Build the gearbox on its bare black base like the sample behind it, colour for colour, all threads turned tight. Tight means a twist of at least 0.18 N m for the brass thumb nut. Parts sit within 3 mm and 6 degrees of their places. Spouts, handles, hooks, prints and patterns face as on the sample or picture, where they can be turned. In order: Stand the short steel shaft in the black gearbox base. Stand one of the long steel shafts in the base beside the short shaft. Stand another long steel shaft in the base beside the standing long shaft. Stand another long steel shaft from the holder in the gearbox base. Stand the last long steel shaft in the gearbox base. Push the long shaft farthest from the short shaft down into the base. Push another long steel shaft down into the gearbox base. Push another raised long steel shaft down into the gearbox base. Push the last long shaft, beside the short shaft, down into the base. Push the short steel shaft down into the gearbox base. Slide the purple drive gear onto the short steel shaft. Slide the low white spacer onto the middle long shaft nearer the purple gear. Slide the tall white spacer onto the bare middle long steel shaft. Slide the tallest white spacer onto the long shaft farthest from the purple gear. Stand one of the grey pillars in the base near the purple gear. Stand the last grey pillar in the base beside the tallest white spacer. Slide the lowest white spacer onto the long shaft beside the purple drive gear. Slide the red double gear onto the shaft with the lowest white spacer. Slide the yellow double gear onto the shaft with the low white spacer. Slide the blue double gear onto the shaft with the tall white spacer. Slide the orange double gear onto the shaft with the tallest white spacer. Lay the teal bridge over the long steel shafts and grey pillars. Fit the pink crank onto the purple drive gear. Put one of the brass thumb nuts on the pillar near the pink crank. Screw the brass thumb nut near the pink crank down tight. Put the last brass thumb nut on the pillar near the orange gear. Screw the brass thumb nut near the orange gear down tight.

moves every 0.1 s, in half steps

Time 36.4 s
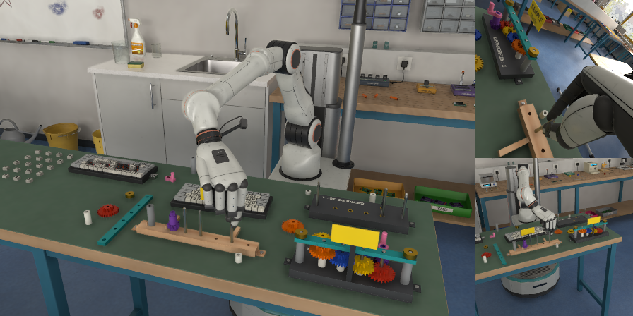C524 R497643472503600495540494408000t521553677i523578679m509562598r486558587l469557579e536565588

R502468504t501513496i502488496m500501497r500501497l501500498
R509446505t501515495i502486495m500500496r500501496l501501497
R522436509t502515495m500500496r500501496l501501497
R557448521i503486495m500500496r500501496l500501497
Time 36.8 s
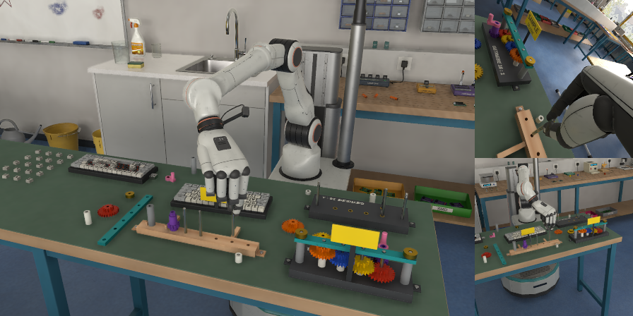C524 R498633473503600495540494408000t521554676i523578678m509562594r486559583l470558576e538563590

R589470532m500501496l500501497
R605486535500502500500m500501497r500501497
R607492536
R604494538
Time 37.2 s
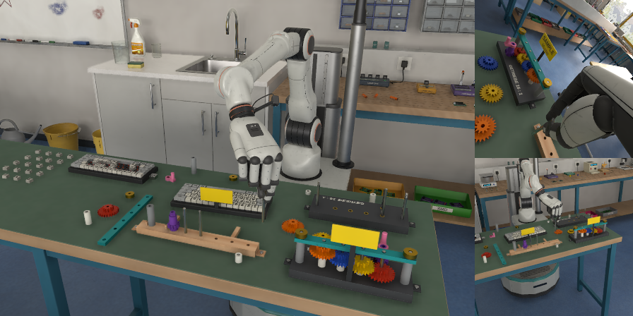C524 R520629480502600494539494408000t521555676i524578678m509564590r486560580l469559573e550556603

R604494538502500499500
R605494537m500500499r499502499
R605494535
R604494538
